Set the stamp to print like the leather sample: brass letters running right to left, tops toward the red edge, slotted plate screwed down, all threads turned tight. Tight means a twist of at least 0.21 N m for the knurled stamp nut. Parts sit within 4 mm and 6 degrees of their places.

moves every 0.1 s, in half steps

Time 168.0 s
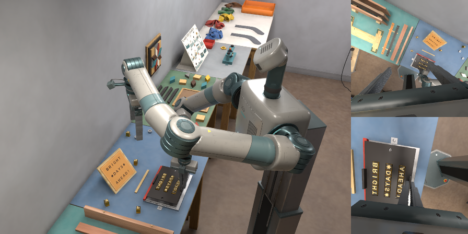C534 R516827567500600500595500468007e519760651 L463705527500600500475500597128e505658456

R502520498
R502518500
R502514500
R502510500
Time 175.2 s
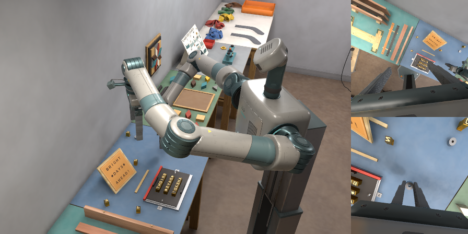C534 R488822638500600500499500600027e536708690 L463705527500600500475500597128e505658456

R563508332498392500500
R563508334498394500500
R560510344500400500500
R551510367500414500500
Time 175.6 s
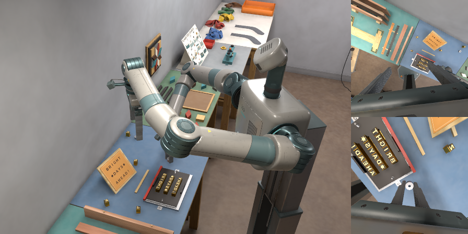C534 R499824610500600500440500580027e527723682 L463705527500600500475500597128e505658456

R541510394500432500500
R526506432498456500500
R517502459498474500500
R509500483
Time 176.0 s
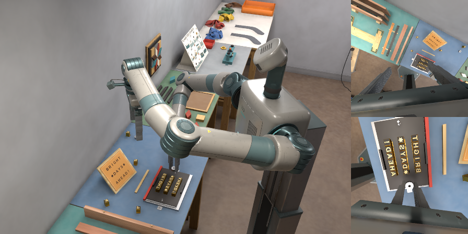C534 R504825595500600500418500557027e521732674 L463705527500600500475500597128e505658456

hold
hold
hold
hold
